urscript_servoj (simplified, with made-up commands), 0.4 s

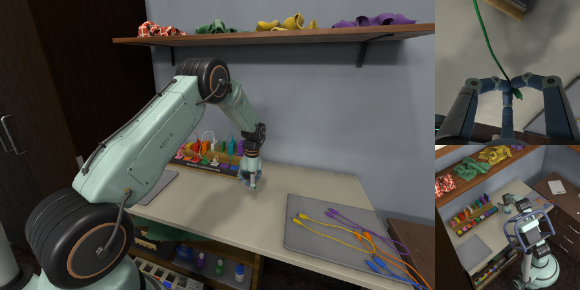R joints 14 46 82 2 48 80, 562 -148 50, 0 0 -100, -9 -100 0, 3, tips 0 -2 132, 13 7 132, -11 6 131. Torso joints 309. Base. Camera -149 -291 551, 85 35 -40, 38 -93 0
servoj([0.2526, 0.7950, 1.4241, 0.0278, 0.8378, 1.3942])
rq_move(249)
set_thumb([0.000, -0.002, 0.132])
set_index([0.013, 0.007, 0.132])
set_middle([-0.011, 0.006, 0.131])
set_torso([0.309])
set_base([0.000, 0.000, 0.0000])

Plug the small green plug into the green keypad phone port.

servoj([0.2533, 0.7789, 1.4359, 0.0292, 0.8342, 1.4015])
rq_move(255)
set_thumb([0.000, 0.001, 0.130])
set_index([0.009, 0.004, 0.130])
set_middle([-0.009, 0.006, 0.130])
